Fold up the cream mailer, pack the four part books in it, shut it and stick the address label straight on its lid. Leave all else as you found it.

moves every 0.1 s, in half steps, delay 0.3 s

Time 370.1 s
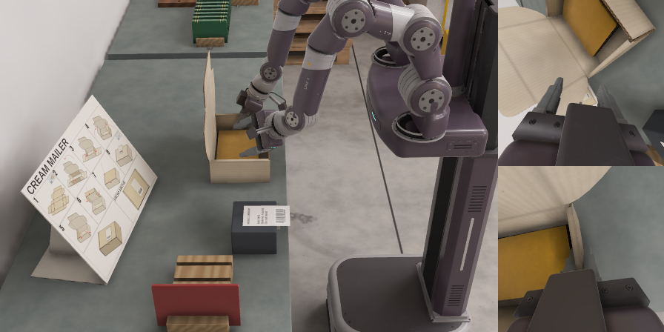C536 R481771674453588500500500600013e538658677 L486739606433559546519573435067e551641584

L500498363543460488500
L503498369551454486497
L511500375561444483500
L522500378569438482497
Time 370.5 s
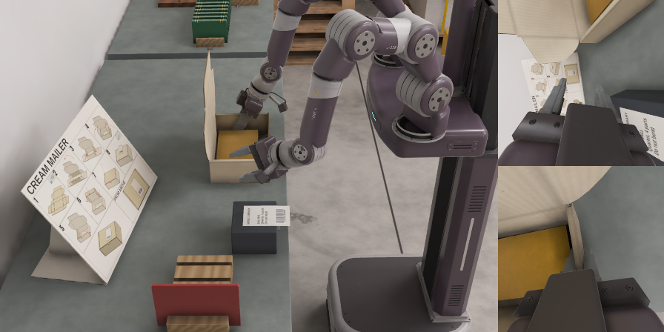C536 R481771674453588500500500600013e538658677 L485739576427551545539586466055e550645564

L532500379571436480500
L538500378571436480497
L540500380571436480500
L540502380573434480496
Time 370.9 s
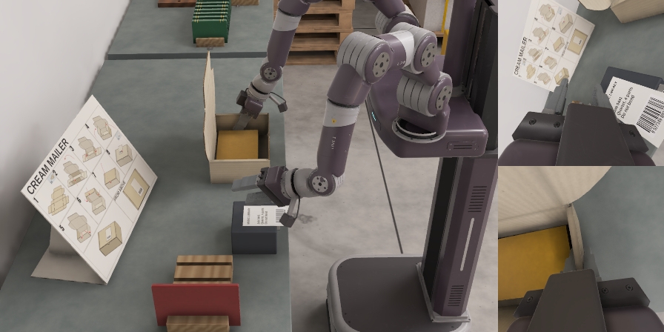C536 R481771674453588500500500600013e538658677 L488739549416543535552581526049e554650548

L536502380573434480500
L530502381571436480500
L520506384563442481500
L510510385551452486495
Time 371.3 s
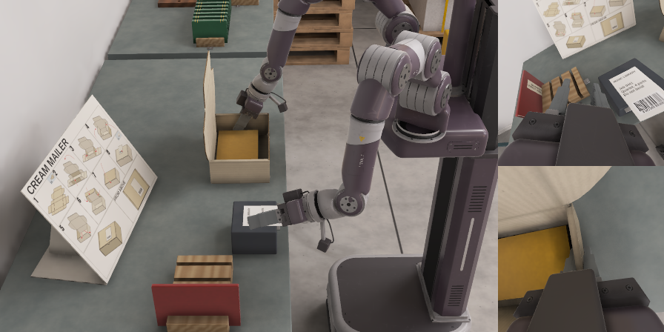C536 R481771674453588500500500600013e538658677 L497740524411543516536544582042e562652537

L492524386529472491500
L479536391
L476536412
L481528439
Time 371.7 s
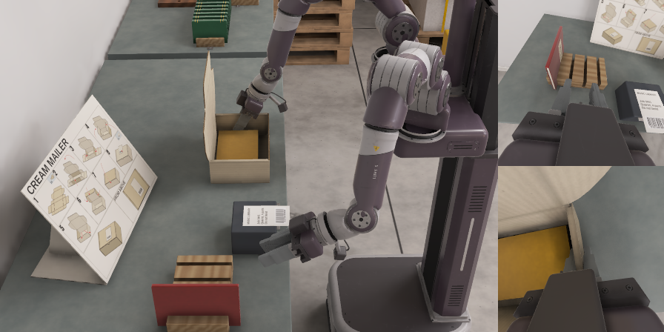C536 R481771674453588500500500600013e538658677 L500742499413549503504502600037e567654530

L489512471
hold
L500496500
L500498502500498500500
